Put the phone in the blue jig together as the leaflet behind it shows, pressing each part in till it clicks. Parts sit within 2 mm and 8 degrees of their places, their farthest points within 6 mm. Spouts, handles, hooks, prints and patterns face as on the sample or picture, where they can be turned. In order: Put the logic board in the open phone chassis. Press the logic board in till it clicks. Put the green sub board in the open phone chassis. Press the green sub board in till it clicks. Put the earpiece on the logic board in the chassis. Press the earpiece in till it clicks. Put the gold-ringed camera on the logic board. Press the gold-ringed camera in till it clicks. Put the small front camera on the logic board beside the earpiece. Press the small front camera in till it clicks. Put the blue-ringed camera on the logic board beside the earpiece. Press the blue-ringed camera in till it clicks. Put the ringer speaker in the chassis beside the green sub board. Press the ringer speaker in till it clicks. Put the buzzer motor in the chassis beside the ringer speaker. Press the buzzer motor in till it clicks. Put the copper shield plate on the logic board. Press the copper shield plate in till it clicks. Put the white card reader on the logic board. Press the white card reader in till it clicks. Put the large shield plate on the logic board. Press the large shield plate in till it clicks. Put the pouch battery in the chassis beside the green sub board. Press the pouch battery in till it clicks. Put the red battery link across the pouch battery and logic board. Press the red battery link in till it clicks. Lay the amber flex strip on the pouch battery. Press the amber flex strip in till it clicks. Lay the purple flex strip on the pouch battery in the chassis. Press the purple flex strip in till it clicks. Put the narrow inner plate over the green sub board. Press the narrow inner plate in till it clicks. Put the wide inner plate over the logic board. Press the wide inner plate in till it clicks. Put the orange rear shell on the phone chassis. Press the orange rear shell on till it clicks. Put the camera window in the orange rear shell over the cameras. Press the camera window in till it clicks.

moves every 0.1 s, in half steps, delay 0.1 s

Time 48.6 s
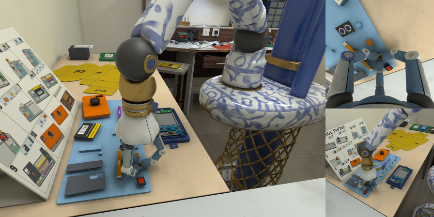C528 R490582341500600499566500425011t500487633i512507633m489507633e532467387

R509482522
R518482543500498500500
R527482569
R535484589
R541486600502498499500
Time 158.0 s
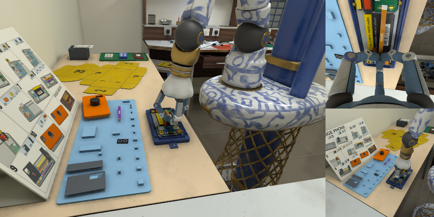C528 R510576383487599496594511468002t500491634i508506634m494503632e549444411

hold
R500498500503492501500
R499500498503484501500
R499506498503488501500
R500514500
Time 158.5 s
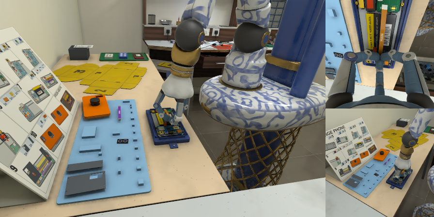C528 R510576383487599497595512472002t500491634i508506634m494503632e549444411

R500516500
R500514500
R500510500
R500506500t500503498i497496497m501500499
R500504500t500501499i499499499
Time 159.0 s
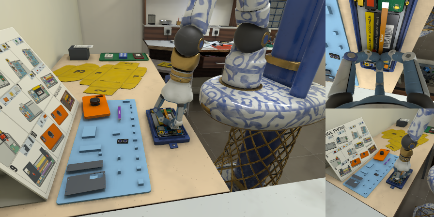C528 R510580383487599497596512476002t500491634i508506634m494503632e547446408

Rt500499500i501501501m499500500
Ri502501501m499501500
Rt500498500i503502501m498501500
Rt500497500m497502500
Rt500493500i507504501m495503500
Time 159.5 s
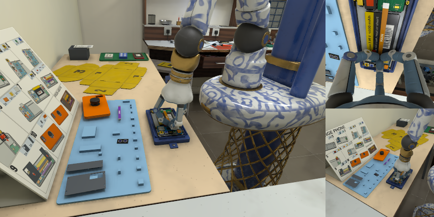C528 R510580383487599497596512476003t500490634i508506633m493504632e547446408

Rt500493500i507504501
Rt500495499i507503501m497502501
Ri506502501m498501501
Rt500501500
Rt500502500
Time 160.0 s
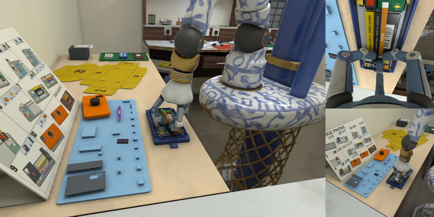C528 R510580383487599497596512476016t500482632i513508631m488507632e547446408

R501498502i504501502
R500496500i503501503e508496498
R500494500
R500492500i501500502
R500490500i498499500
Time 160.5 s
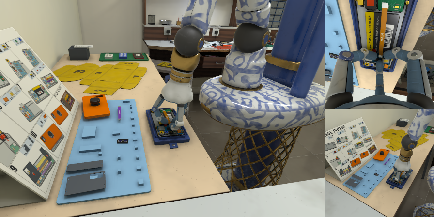C528 R510579383487599497596512476017t500484633i517509633m487507633e548445408

Ri497499499
Ri497499499
Ri498499499
hold
R499500503t500503500i497498499m502499500
R497498516501500496500t500505500i495497500m504498500
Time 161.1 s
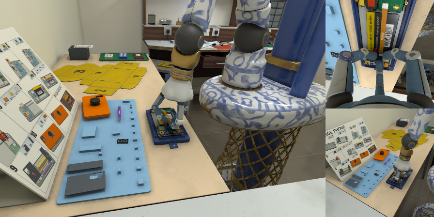C528 R510578383487599497596512476015t500484632i514508633m487507633e549445409

R495498529501500489500m504498500
R492500534502500487500t500505500i496498500m504498500
R490500535502500487500t500505500i495497500m504498500
R490500535502500487500t500505500i495497500m504497500
R492500534503500489500t500504500i496498500m505497500
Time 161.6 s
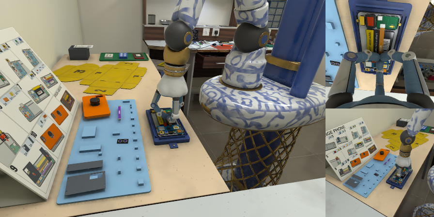C528 R509578391496600498597503476001t500492633i507504633m492504633e544445414

R496500520502500493500t500503498i496498497m504498497
Rt500504497i495497496m505497496
hold
hold
R498504501
R498508501
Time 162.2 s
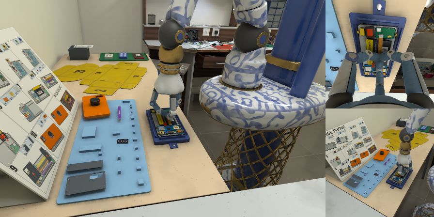C528 R508578394501600499597499476000t500493633i507504634m493504634e542445417

R500512500
R500512500
R501512502t500503498i495498497
R501514502
R500518500t500502499i496498498m505498498
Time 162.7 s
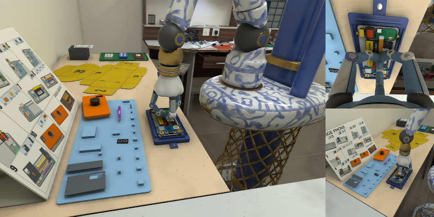C528 R508580394500600499597500476000t500493632i507504633m493504633e540446417

R500522500i496499498
R501526502t500504498i493497496m507496496
R501528502t500509494i486493490m514492490
R501528502t500514491i480489484m520489484
hold
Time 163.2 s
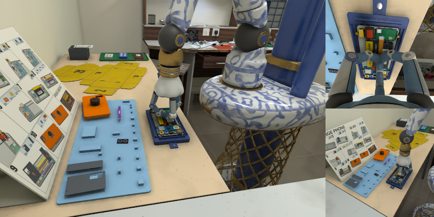C528 R508581394500600499597500476000t500494630i507504631m493504631e539447416

R500526500m518489486
hold
R500522500
R500506500
R500488500i481489486
R500478500t500508495i486492490m512492490
R494474500t500498499i498499497m501499497
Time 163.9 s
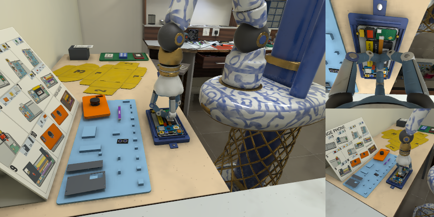C528 R508580394501600500597499476000t500495631i506504632m495504632e541446417

R474482498500502500500t500491501i506504500m493503500
R450490495500504500500t500491501i507504500m492504501
R418496493500506500500
R392500491500506500500m497502501
R381504488501508502500e440540484
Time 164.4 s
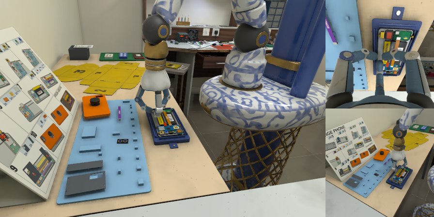C528 R495576393501600500596499473013t500485632i512507632m487507633e538447418

R385508489501508502500e442544483
R406510490499506503500e449542487
R429514494499504503500e460534494
R463516495
R489516497
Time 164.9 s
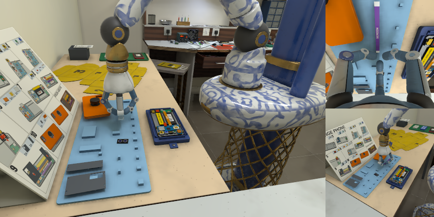C528 R470578391501600500595499468015t500485632i513508632m487508633e523458416

R500510500
hold
hold
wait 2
R502504499
R504510499
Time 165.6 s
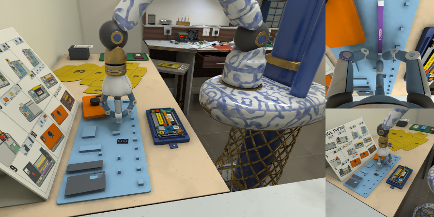C528 R470580391500600499595500468015t500485632i513508632m487508633e522460415

R502514499
R501512502
R500506500499502503500
R500502500
R500500500500500500500
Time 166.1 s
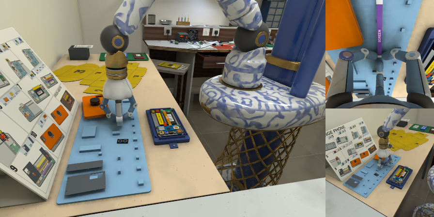C528 R470583391499600499595500467015t500485632i513508632m487508633e521461415

Rt500503500i498499500m502498500
Rt500505500i496498500m504497500
Rt500505500m504497500
Rt500505500i496498500m505498500
Rt500499500i501500500m505498500
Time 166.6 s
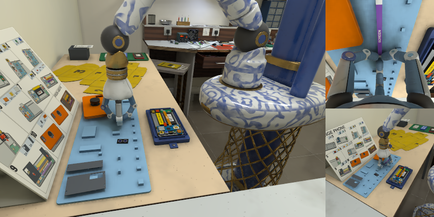C528 R470583391499600499595500467007t500489633i510506632m490505633e521461415

Rm505498500
Rt500501499i499498499m501499499
Rt500504498i496498498m501499497
Rt500504499m501499498
Rt500501500i499499500m501499500
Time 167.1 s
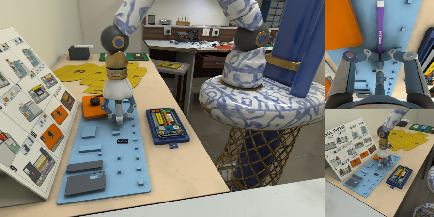C528 R470583391499600499595500467003t500490632i510506632m494504632e521461415

Rt500501499i498498498m502498499
hold
Rt500502499i497498498m503498499
R500498500
R500492500
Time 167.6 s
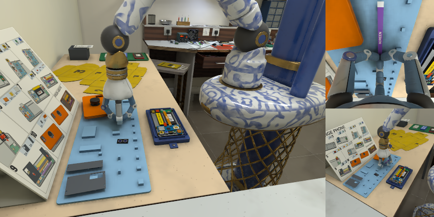C528 R470583391499600499595500467002t500490632i509506632m495503632e521461415

R500486500
R502476499
R504472499
R506474500
R510480499
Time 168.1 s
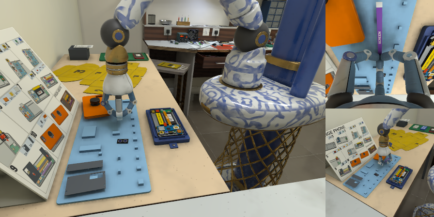C528 R470578391499600499595500467002t500490633i509506633m495503632e523458416

R520490498501500502500
R536496495499500504500
R564492490499500504500
R590486485498500507500
R608490484499498509500
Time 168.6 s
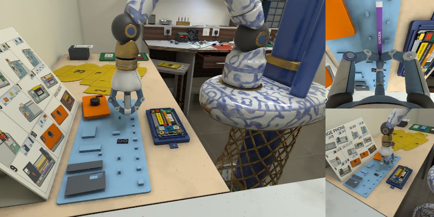C528 R476576390497600499594502467002t500490633i509506633m495503632e530453416

R615496484499498509500
R613498484498500507500
R603500486498500507500
R580502489
R556504490501500502500
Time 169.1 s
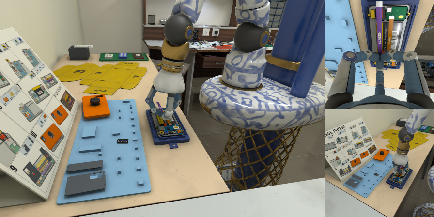C528 R505574385489599497594510468002t500490633i509506633m496503632e549443413

R530510495
R510514499500500500500
R500512500
hold
hold
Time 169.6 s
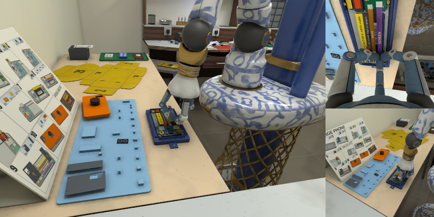C528 R515576384487599497594512468002t500490633i509506633m496503632e552443411

hold
hold
R499498503
R499500504
R499506504
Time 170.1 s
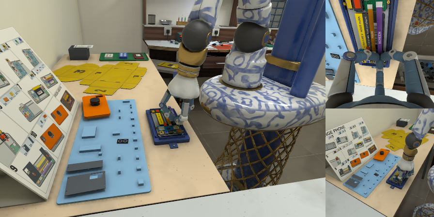C528 R515576384487599497594512468002t500490633i509506633m496503632e552443411

R499514503
R500516500
R500514500
R500510500
R500508500i497498498
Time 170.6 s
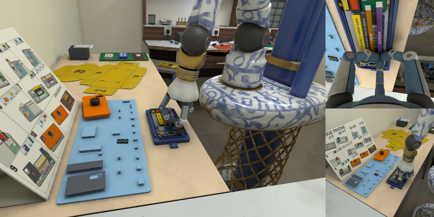C528 R515579384487599497594511468002t500490633i509506633m496503632e550444409

Rt500500499i499499499m500500499
Rt500497499i501501499m495503500
Rt500495500i503502500m491505501
Ri504502501
hold
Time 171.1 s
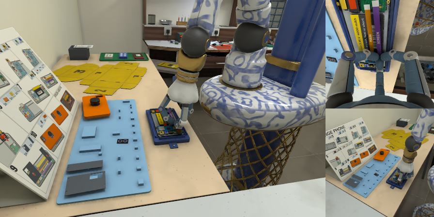C528 R515580384487599497594512468007t500487632i510506632m492505632e549445408

Rt500499500i503502501
Ri503502501m498501500
R500498500i503502501
R500496500
R500494500
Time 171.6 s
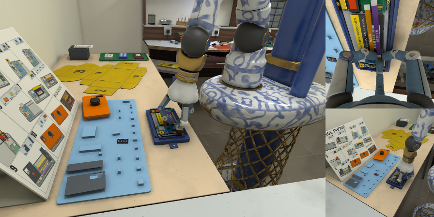C528 R515580384487599497594512468015t500485632i514508632m487508632e549445408

R500492500i499499500m501500500
R500490500
hold
hold
hold
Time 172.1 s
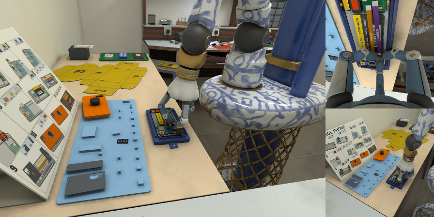C528 R515578384487599497594512468015t500485632i514508633m487508632e551444410

R495498516499500498500t500505500i496498500m504497500
R488498533500502494500
R486500542501502491500t500505500i496498500m504497500
R488500540503500491500t500504500i496497500m504498500
R488500540503500491500t500504500i496497500m504498500
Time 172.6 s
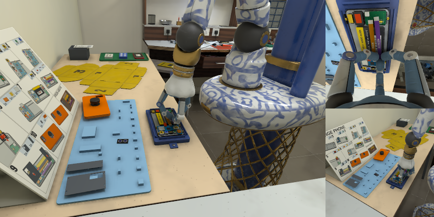C528 R513578390490600497594508467006t500490632i510506633m491505632e548443414

R486500540503500491500t500505500i495497500m504498500e486502521
R486500540501500491500t500501499i499500499m501499499e487502519
R487498538501500491500t500503498i496498497m504498497
R493498525m504497497
R497500509
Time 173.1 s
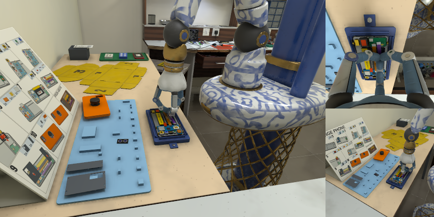C528 R510578400499600499595501467000t500493633i507504633m493504633e544444420

hold
R500500500
hold
R500504500
R500506500
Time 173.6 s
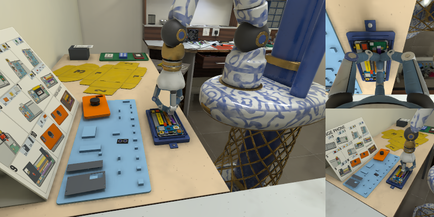C528 R510578402499600499595500467000t500493633i507504633m493504633e543444421

R500506500
R500504500
R500504500
R500504500
hold
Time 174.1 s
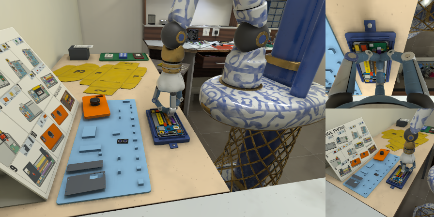C528 R510580402500600500595500467000t500493633i507504633m493504633e542445420

Rt500504498i495497497m505497497
R500500500t500509494i488493491m512493491
Rt500514490i482489484m518489484
Rt500515488i480489481m519489482
Ri481489482
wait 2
Rt500509493i487493488m513492489
R500500500t500505496i492496493m508496494
R502500499502502499500t500501499i497499498m502499498
R506500498502508499500t500500499i498500498m501500499
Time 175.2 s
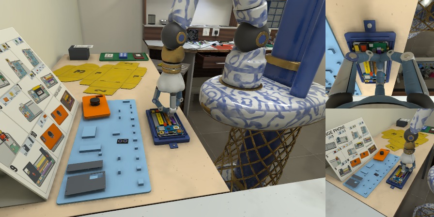C528 R510580402500600500594500467000t500494632i506504633m495504632e542445420

R508500498500510500500
R508500499500512500500m502499498
R506496500500508500500
R502492499t500505496i492496494m507496495
R500492500t500510493i486492488m514492489
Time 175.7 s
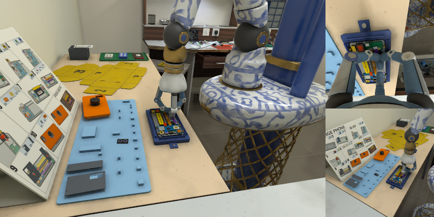C528 R511579401500600500592500460000t500493632i507504633m494504632e543444419

Rt500514489i481489482m518489483
R500498500
Ri482490483
Rt500513490
R498500501t500511492i485492487m515491487
R493500504t500507495i490495492m510494492
R493500504t500502498i495498496m505498497
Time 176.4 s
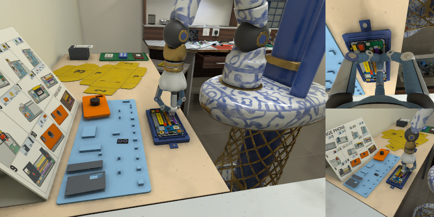C528 R511579401500600500592500460000t500494631i506503632m495504631e544444420

Rt500500499i498500499m502500499
Rt500500499
Rt500501499m502500499
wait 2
R500502500
R500504500
R498504501
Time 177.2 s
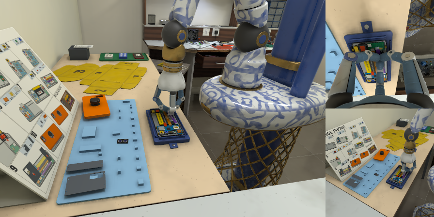C528 R510579402500600500592500460000t500492632i507504633m494505632e543444420

R498504501
R500504500t500502499m502499499
hold
R500502500
hold
